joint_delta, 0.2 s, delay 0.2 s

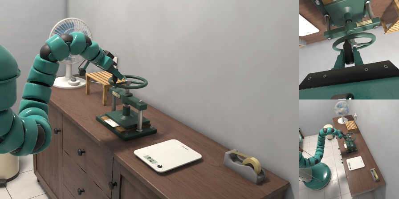R joints -21 22 -29 26 -81 -38 -7, 666 74 994, 76 -1 -65, 1 100 1, 24. Torso joints 437. Camera -40 -1012 1375, 59 73 -35, 79 -61 8

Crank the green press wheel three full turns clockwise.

R469499502509466500474532
